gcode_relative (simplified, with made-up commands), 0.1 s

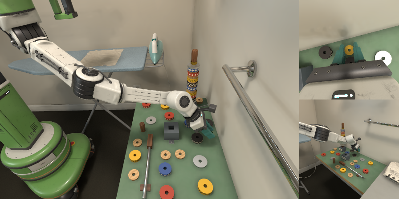R 1087 -183 60, 61 -5 -79, -9 -100 0, 28. Base. Camera 905 -669 640, -11 78 -62, 99 7 -9

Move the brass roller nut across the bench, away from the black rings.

G91 G1 X-13.8 Y-16.4 Z0.2 A-0.1 B0.0 C0.4 S0.0
